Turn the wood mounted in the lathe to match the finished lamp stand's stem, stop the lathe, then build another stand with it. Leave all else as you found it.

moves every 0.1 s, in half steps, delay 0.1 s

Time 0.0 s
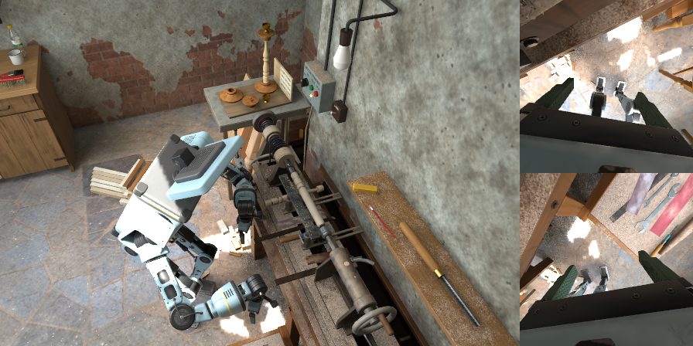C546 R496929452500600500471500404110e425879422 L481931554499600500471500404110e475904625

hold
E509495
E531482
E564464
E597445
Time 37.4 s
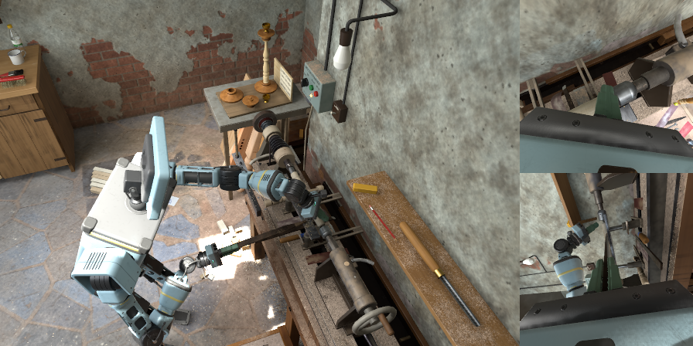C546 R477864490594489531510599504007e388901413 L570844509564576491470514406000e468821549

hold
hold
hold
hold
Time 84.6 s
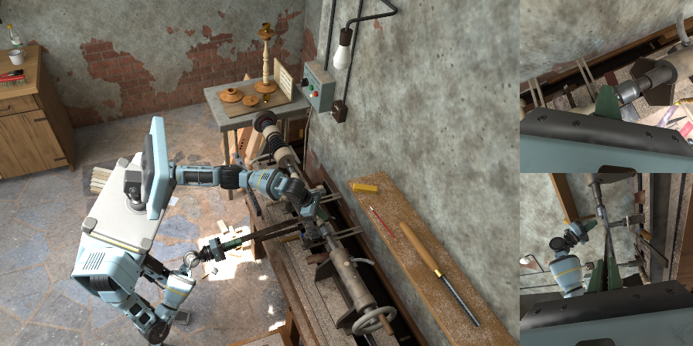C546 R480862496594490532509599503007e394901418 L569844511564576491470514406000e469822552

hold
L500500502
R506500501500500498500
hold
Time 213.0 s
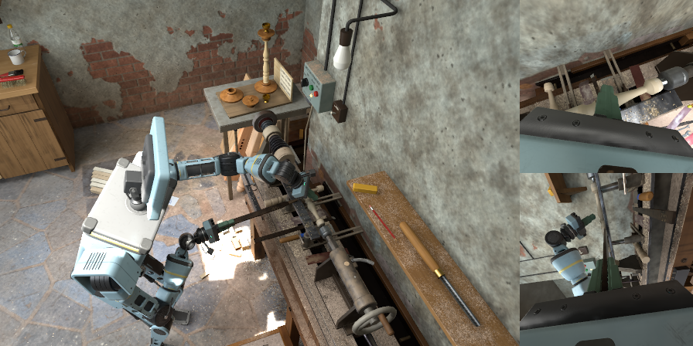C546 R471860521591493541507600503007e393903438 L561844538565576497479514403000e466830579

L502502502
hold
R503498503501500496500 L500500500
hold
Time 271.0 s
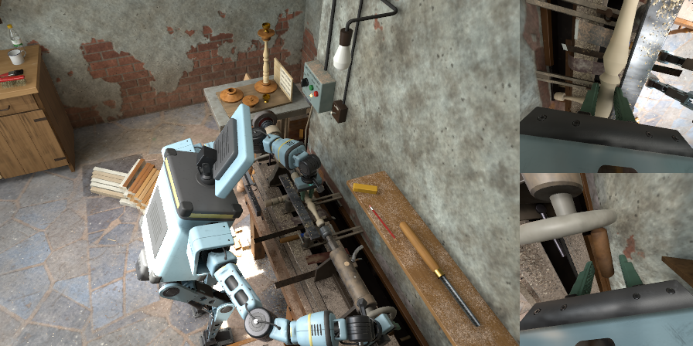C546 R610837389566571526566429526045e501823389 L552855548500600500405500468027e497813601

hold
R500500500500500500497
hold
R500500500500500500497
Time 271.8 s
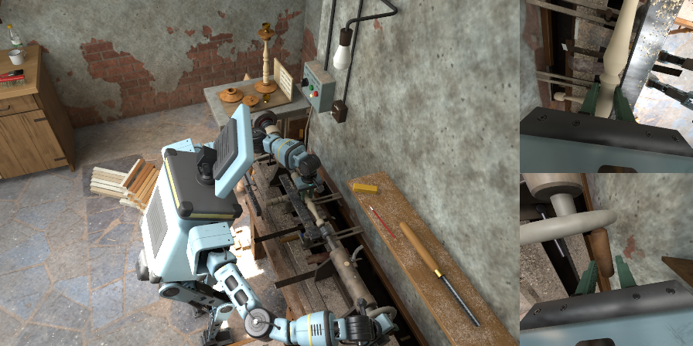C546 R609837389566571526566429526033e501823389 L552855548500600500405500468027e497813601

hold
R500500500500500500497
hold
R500500500500500500497
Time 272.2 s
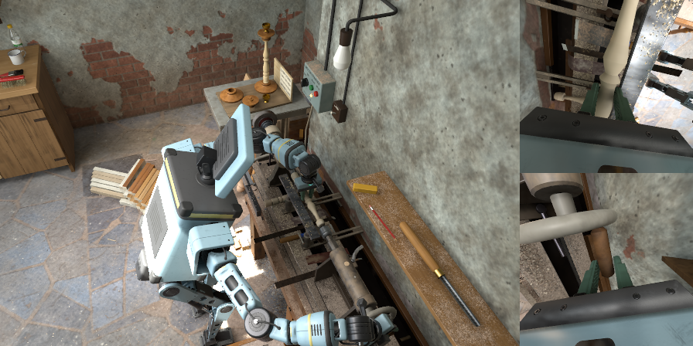C546 R610837389566571526566429526027e501823389 L552855548500600500405500468027e497813601

hold
R498500500500500500497
hold
R498500500500500500497
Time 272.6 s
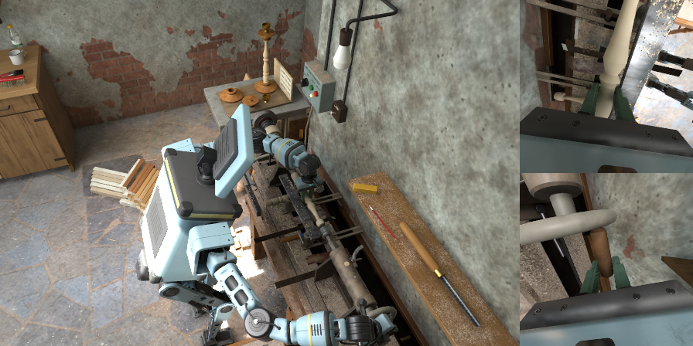C546 R610837389566571526566429526022e501823389 L552855548500600500405500468027e497813601

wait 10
R492500497
R482502495
R471506490
R461510487
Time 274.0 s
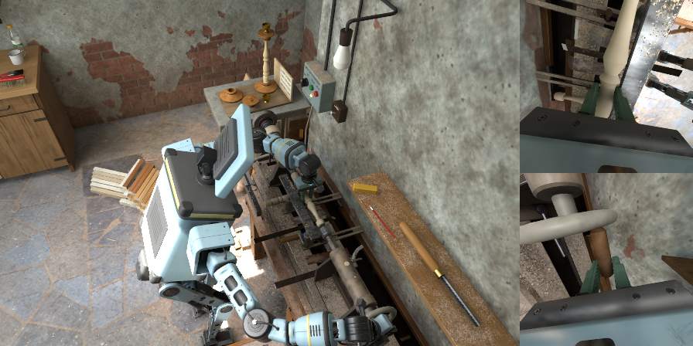C546 R607837389566570526565429525022e497823387 L552855548500600500405500468027e497813601

R453522485
R451532484
R453542485
R459550485
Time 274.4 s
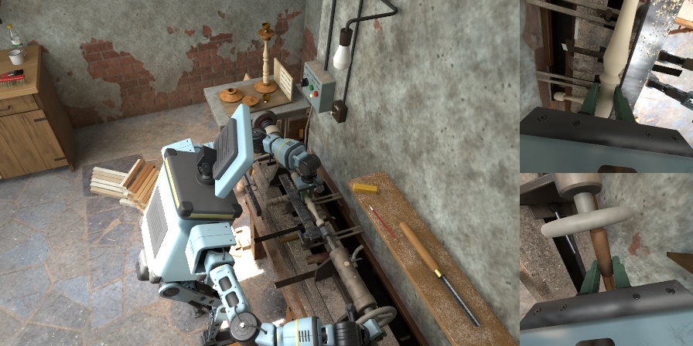C546 R598842385567570526565428525022e485820381 L552855548500600500405500468027e497813601

R469556488
R478560492
R488562495
R496564498
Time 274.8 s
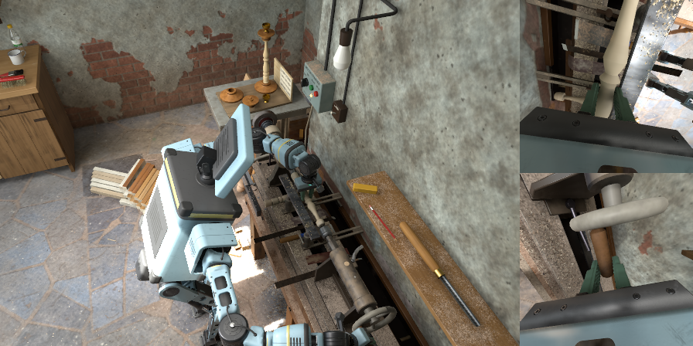C546 R592853383566570527565429525022e479818380 L552855548500600500405500468027e497813601

R508564503
R518562505
R527556508
R535550511
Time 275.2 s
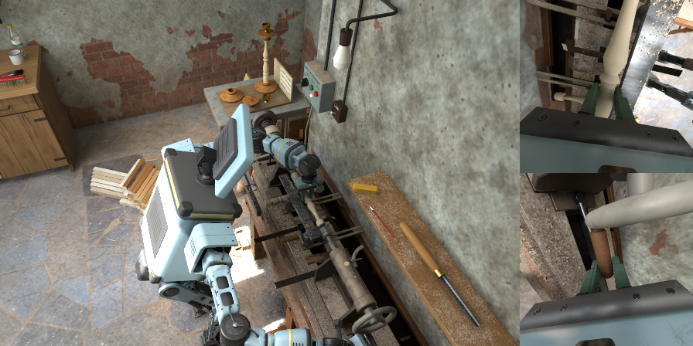C546 R594866384566570527566429525022e482820381 L552855548500600500405500468027e497813601

R543540513
R549532516
R555520518
R559510518
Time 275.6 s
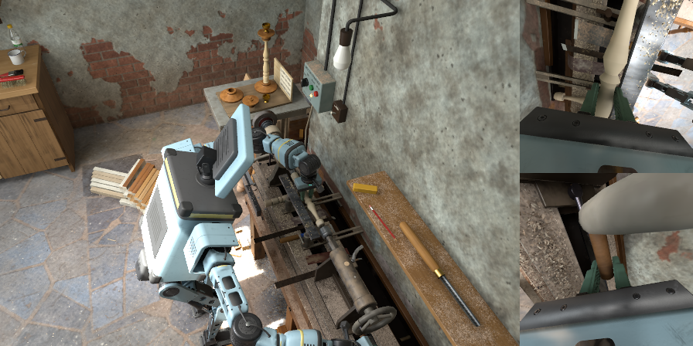C546 R603875387565571526566430525022e493825384 L552856548500600500405500468027e497813601

R547498513 L502500502
R531490508
R516486503
hold
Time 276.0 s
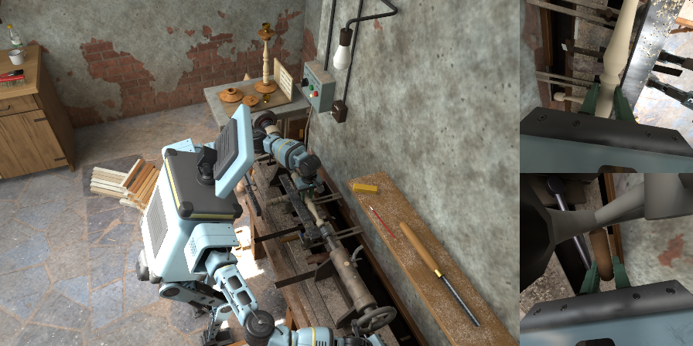C546 R611877390565571527566430526022e500829388 L552856548500600500405500468027e497813601

hold
hold
L500494500
L498486498
L498474496
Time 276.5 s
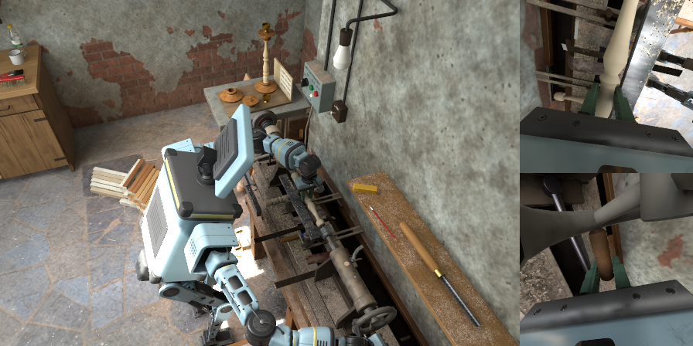C546 R612877390565571526566430525022e500829388 L552855548500600500405500468027e497812601

L496462498
L496446498
L496440498
L494446498
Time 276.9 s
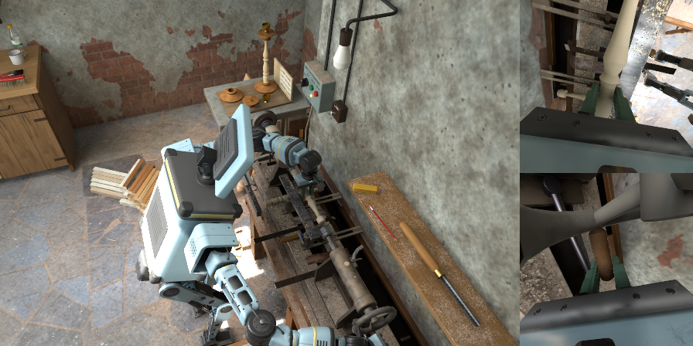C546 R612877390565571526566430525022e500829388 L552846547500600500405500468027e497807599

L494456498498500500500
L496472500
hold
hold
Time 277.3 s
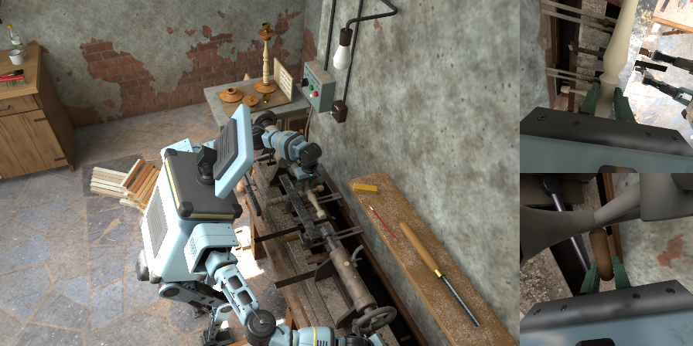C546 R612877390565571526566430525022e500829388 L551838547500600500405500468027e496804598

hold
hold
hold
L498500502
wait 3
R492486495 L498490506500500496500
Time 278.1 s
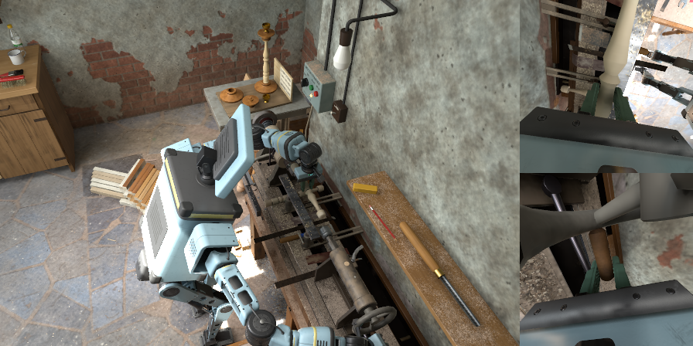C546 R612877390565571526566430525022e500829388 L551838547500600500405500468027e496804598

R482486493 L497480510501498492500
R467484488 L493462518503496486500e484470525
R455482485 L486448525503494482500e473450536
R447474482 L477434534502494476500e464444552
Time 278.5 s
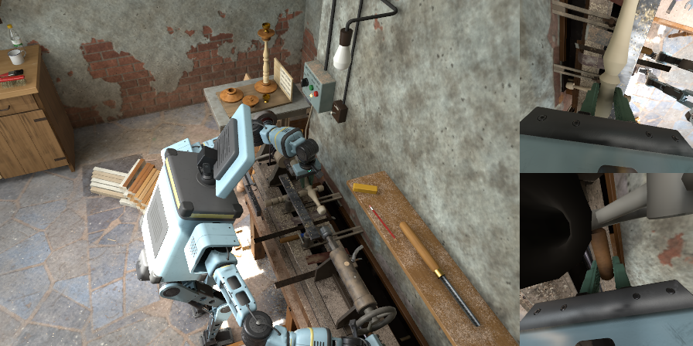C546 R606876388565571526566430525022e494826385 L550831551509600502407510466027e493798603

R445468482 L471434534500492474500e462456557
R451460482 L477452516492494475500e468476552
R457456485 L484476493483498481500
R465448487 L493490479477500484500
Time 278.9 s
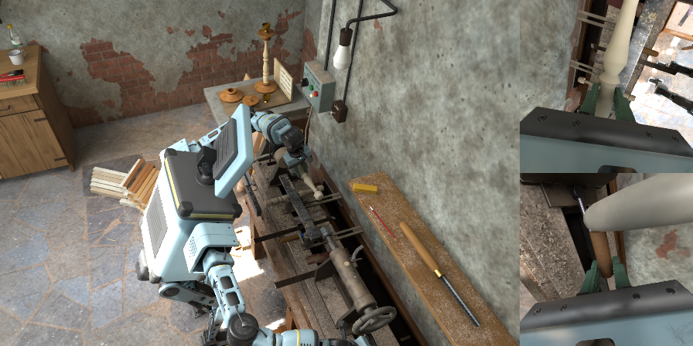C546 R595867384566571526566430525022e483820381 L545821553529596495412524460027e486793614

R473442492 L498494472475502484500
R482438495e480496495 L498494470475502484500e498530526
R494434498 L500492472475502486500e500532522
R506436502 L502490474473500486500
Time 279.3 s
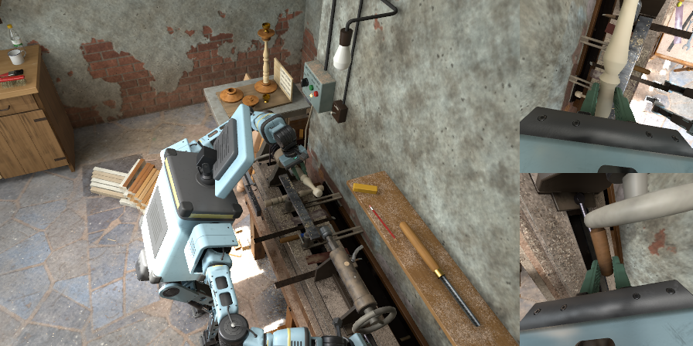C546 R591857383565572525567430526022e478818380 L545820548538590479414526457027e486798620

R518436507 L504488478473500486500
R529442512 L503486482473500488500
R541448515 L503482484473500488500
R549456518 L503480486475498488500
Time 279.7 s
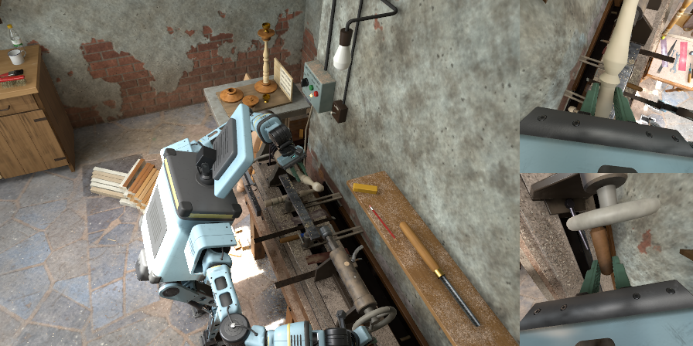C546 R595844384565571525567430526022e484819381 L545817543546580461416525451027e484804625

R553464520 L503478490475496488500
R559474522 L502474494473496488500
R559484522 L500472500473496488500
R547494519 L500470504473496488500
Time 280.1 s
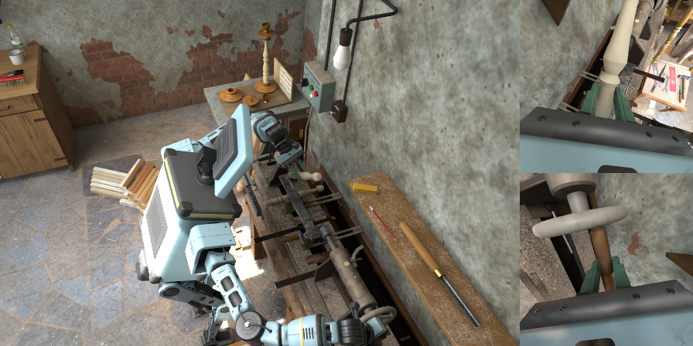C546 R606838388566571525566430525022e498823387 L545811542554566448420522444027e482809630

R531498514500498498522 L500470506473496488500
L497468508475496488500e480520529
R502500502 L497468512475494488500e478516528
R496500498 L497466518475494488500
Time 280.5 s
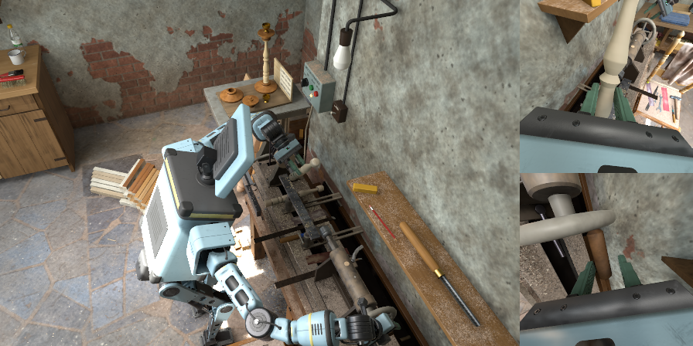C546 R610837389566571526566429526044e502824389 L545804544563548438425516436027e478814636

L495466520475494488500
L494466524475494486500
R498500500 L494466528475492486500
R490490497 L494464532475492488500
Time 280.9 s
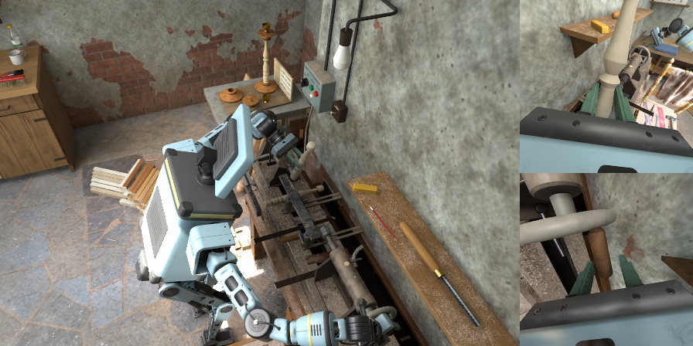C546 R609837389566571526566429526044e501824389 L544797549569531435429511430027e473820642

R478478492500500500497 L492466533475492488500
R464462495502504502500 L487468537475492486500
R456454503506508502497 L487466539475492486500
R462462523514514505497 L487470537479492486500
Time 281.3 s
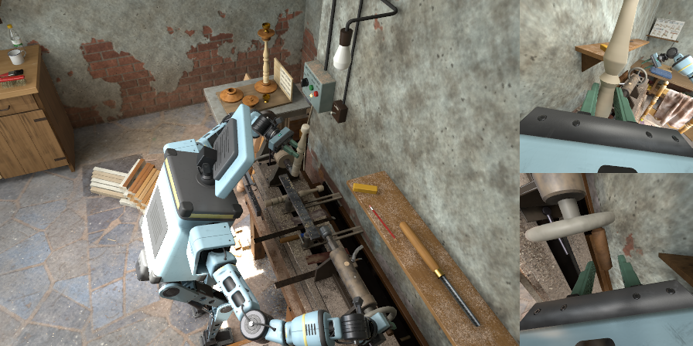C546 R603830389566571525567429523040e496822386 L542790557575512435435504424027e467826647

R473478544520520507500 L488476533483492489500
R482486559521526510497 L492484526486494493500
R485488565523528510500 L495488516492496495500
R485488567523528510497 L498494506
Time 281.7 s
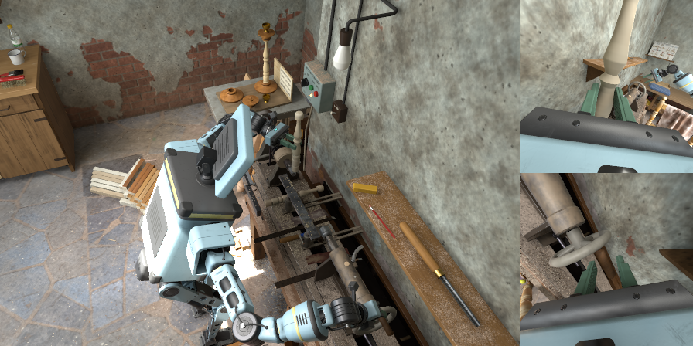C546 R598826400566571524573432499035e492821384 L540786562579501438438500421027e463830650

R483490565523528510500 L500498502
R483490565525528512497
R483488565525526512500
R485488567523526510497
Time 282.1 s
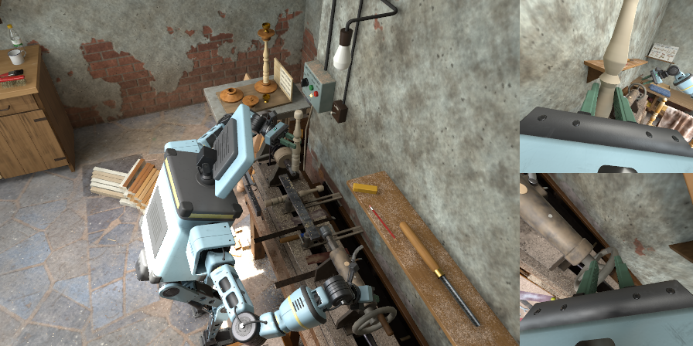C546 R594824415565572523576441472029e493821384 L540786563579501438438500421027e462830650

R485490565523528510500
R487494567523528510497
R491502572523528510500
R497510574523530510497e527504512
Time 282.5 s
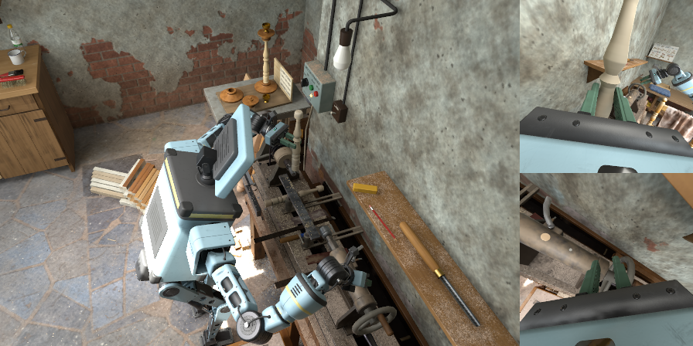C546 R591822429565573521570453447023e497822386 L540786563579501438438500421027e462830650

R503518576524530508500e533502516
R505520577524530508497e538506523
R505522577521530510500e544508527
R503520576521530510497e546510531 L498496500498500498500
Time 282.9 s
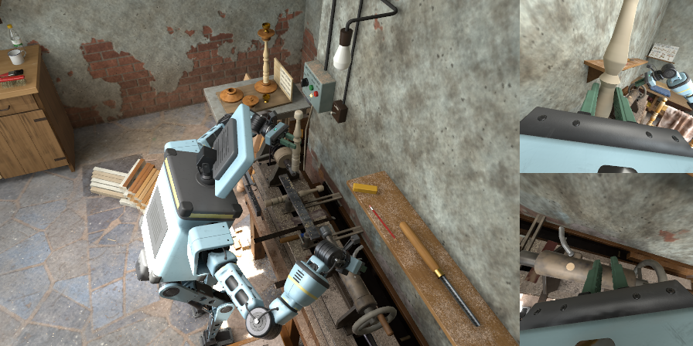C546 R592827446564574518558468425017e505823391 L540786563579501438438500421027e462830650

R503520576524528508500e544508533
R505522577524530508497 L500500500
R505520573522528508500
R501516544512516505497
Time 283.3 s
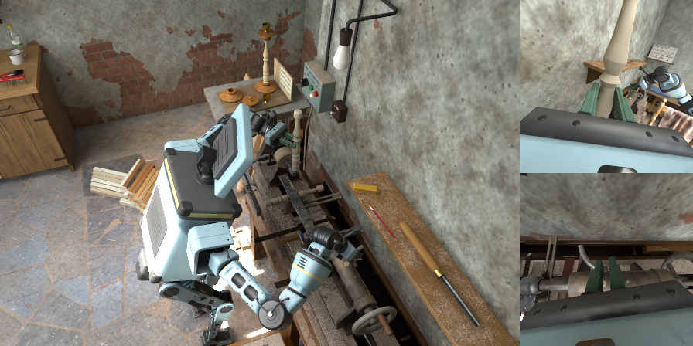C546 R592831463564575517541485410011e515826399 L540786563579500438438500421027e462830650

R499504514504506502500
R498498500502502500497
R500498498500500500500
hold
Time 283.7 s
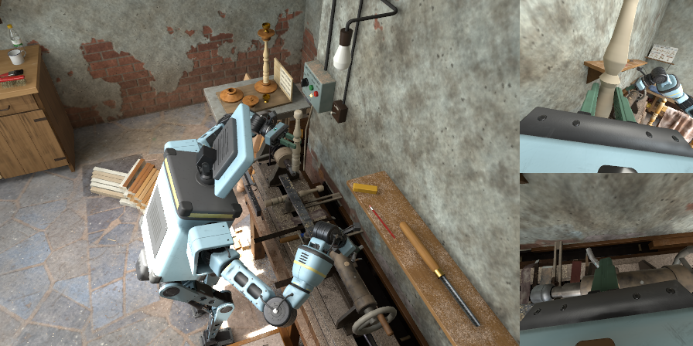C546 R592832465564575516539487409000e517826401 L540786563579500438438500421027e462830650

hold
hold
R502500500 L500498500
hold
hold
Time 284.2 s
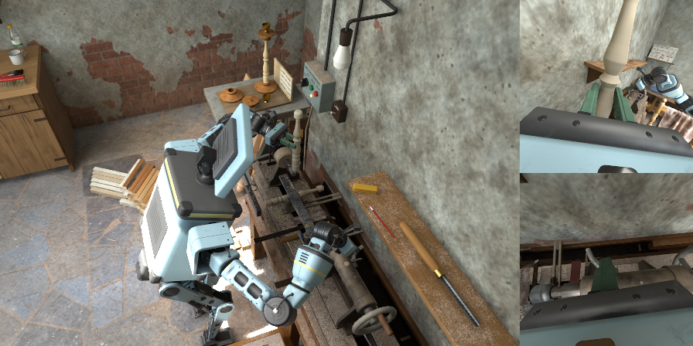C546 R593832465564576516539486409000e517826401 L540786563579500438438500421027e462830650

hold
R500510532510512503500
R502520562518524507500
R503530564518522507500 L502500500
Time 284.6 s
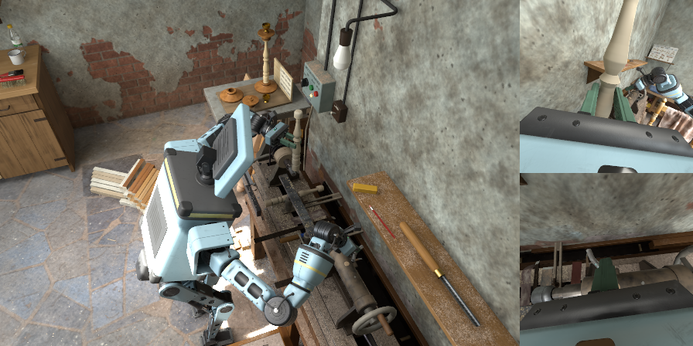C546 R593833469563576516534492406000e521827405 L540786562579500438438500421027e462830650

R503536544512516505500
R498544522506510502500
R497548508
R500548500502500500500
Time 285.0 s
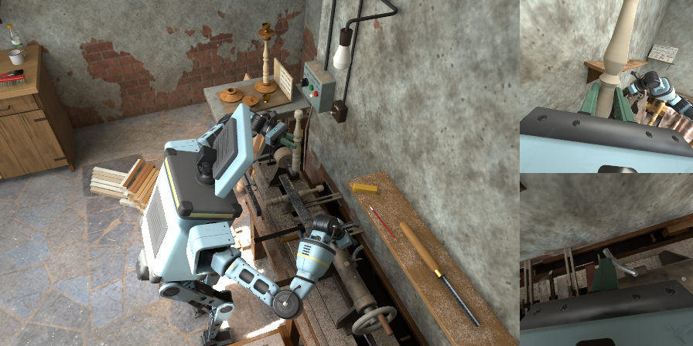C546 R593842477562577514523499403000e523831408 L540786563579500438438500421027e462830650

R502544498e489508487
R502530498
R504516500
R512516497
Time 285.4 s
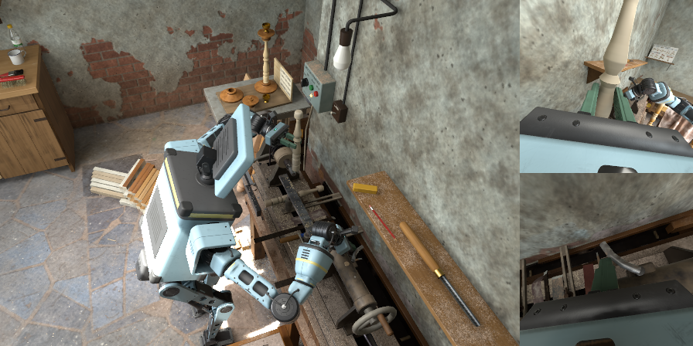C546 R593848477563576515523500403000e521832406 L540786563579500438438500421027e462830650

R523516494
R531514492
R533506488
R529498484
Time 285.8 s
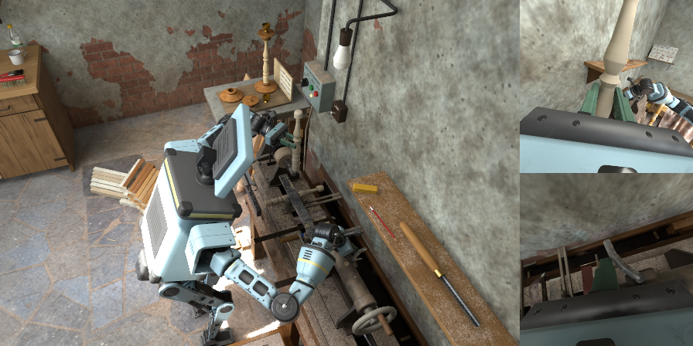C546 R598851476562577515523500403000e522833407 L540786563579500439439500421027e462830650

R527496482
R526496480
R522498476
R518502471
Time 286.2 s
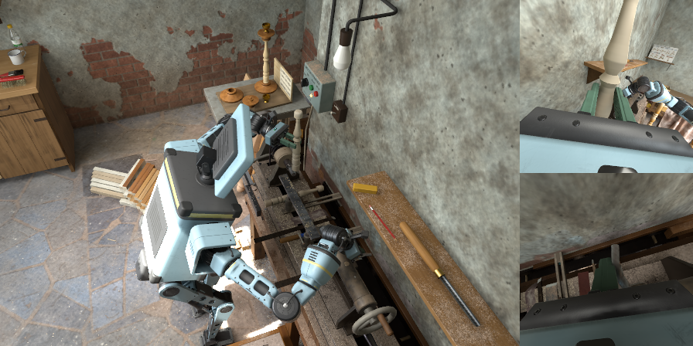C546 R603850473562577515524500403000e522833408 L540786563579500438438500421027e462830650

R516502467
R515502463
R515502457
R515502453
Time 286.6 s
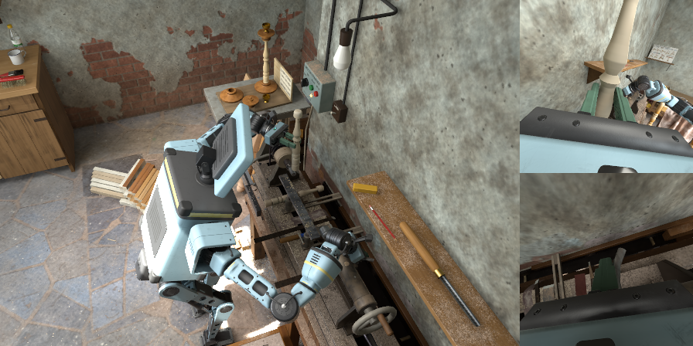C546 R605850469562577517525502403000e521833406 L540786564579499439439500421027e462830650

R514502449
R512502447
R512502447
R512502447
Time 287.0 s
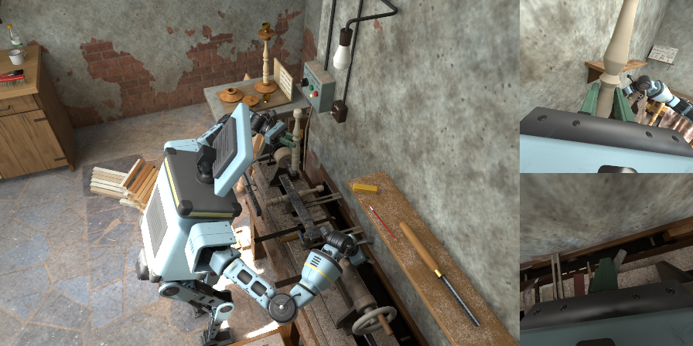C546 R605850468561577519526503404000e520833404 L540786564579499439439500421027e462830650

R512502449
R511502457
R510500467
R510500479
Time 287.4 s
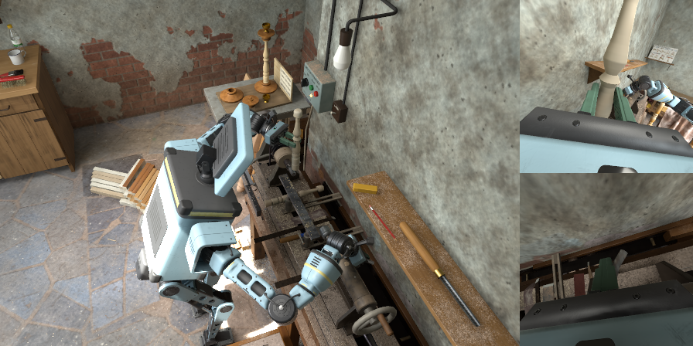C546 R605850468561577519526503403000e520833405 L540786564579499439439500421027e462830650

R509494491
R506470494
R504444494e513476511
R498430498
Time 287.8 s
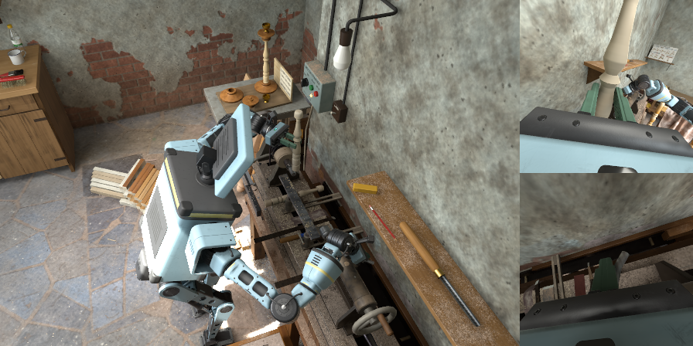C546 R607846467562577515523501403000e522831407 L541786562579500438438500421027e463830649

R493438508498498500540
R487458515500496498540 L500498502500500500500
R478480523500492498540
R459482537502484496540
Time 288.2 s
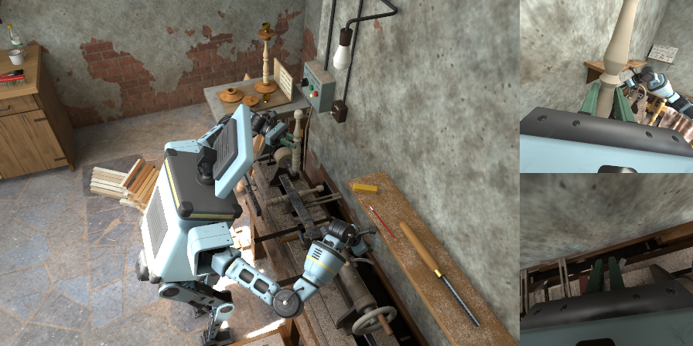C546 R604835470563576517525500403025e524828409 L540786563579500438438500421027e463830650

R442474554504478494540
R431472563505474492540
R425470569505470492540
R425468569504470494534e500490500
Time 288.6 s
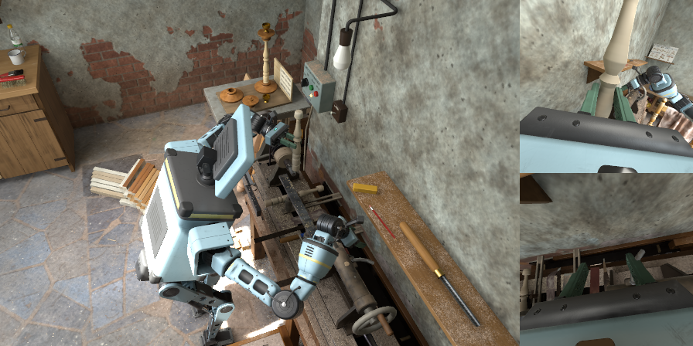C546 R591829482562573529542501409083e523828407 L540786563579500438438500421027e463830650

R425468569504470494500e502488502
R423468571507470492500
R421470570507470492500
R423468571504470494500
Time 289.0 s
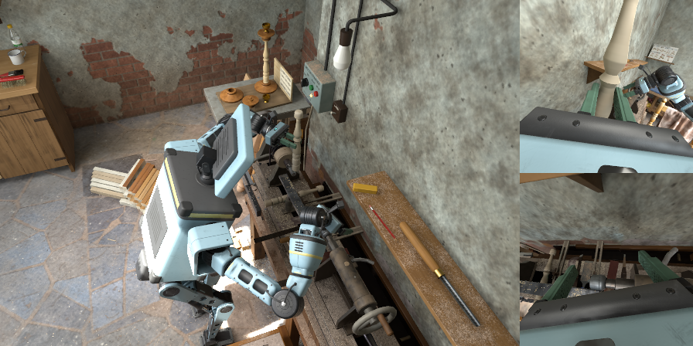C546 R574822497558568546561502421109e524826409 L540786563579500438438500421027e462830650

R423468569504470494500
R427470565505470492500
R434474557504474494500
R451480543504480496500e513490519
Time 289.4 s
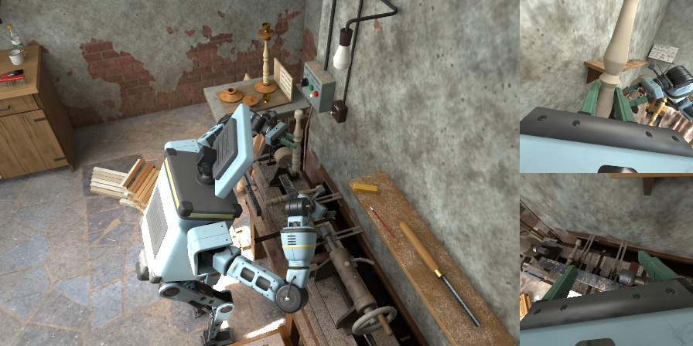C546 R558816511549563560577500436109e529824415 L540786563579500438438500421027e462830650

R468488526502488498500
R485494511
R496496504500498500500
hold
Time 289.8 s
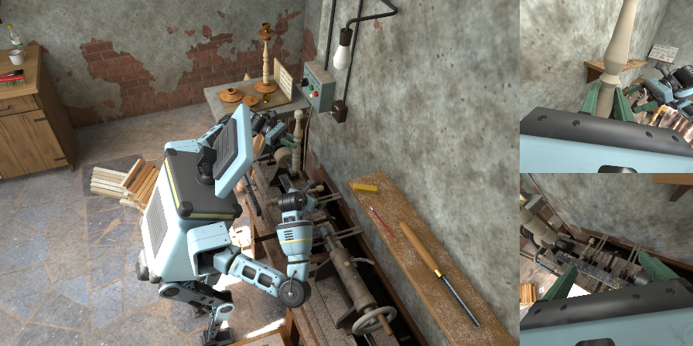C546 R552813516546562564581500442109e530823417 L540786563579500438438500421027e463830650

hold
hold
B500502501
B500505502
B501508503
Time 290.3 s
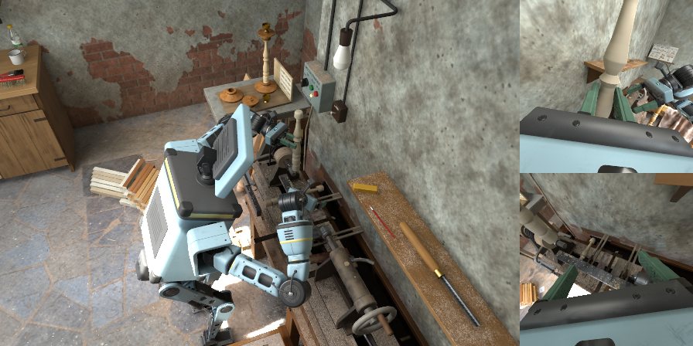C546 R552813517545562564582500443109e530823418 L540786563579500439439500421027e462830651

L498500504 B501510504
B501513505
B502515506
B502517507
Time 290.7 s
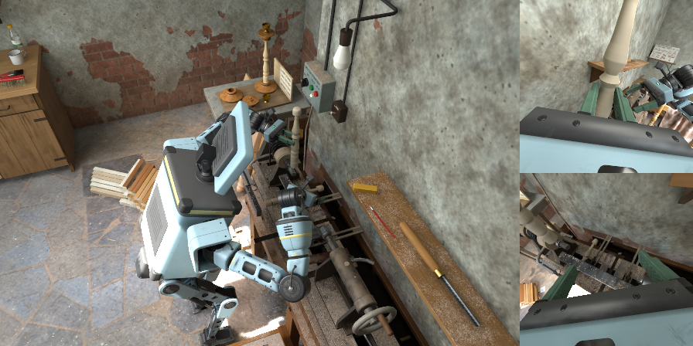C546 R551813523544562565583500444109e530823425 L538786569580500440440500420027e458830657

B502519508
B502522509
B502524510
R500500502 B502526511
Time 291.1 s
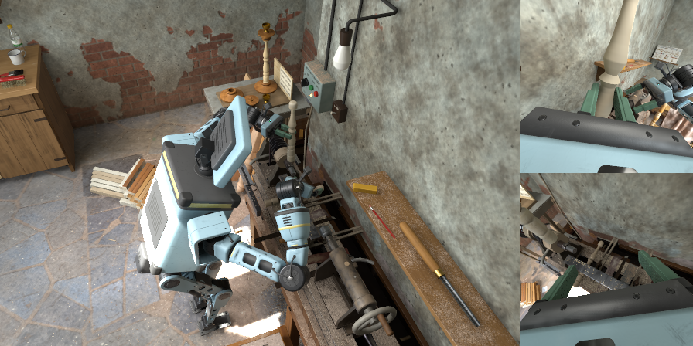C546 R549813535543562566584500446109e530823437 L535786581581500442442500419027e452830667

B503528512
B503529512
B503531513
B503533513
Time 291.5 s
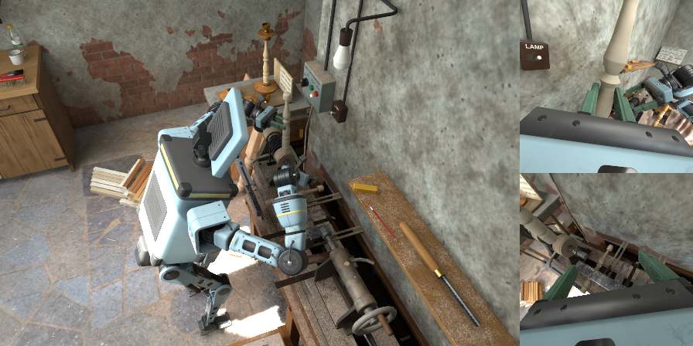C546 R545813552540562567586500449109e530823454 L529786597583500445445500417027e444830680

B503534514
B503535515
B504536515
B504537515
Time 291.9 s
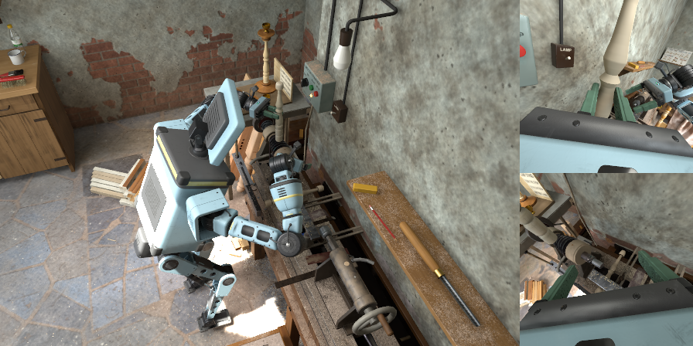C546 R539813572537562569588500453109e529823474 L522786617586500448448500414027e433830696

B504538516
B503539516
B503540516
B504540516
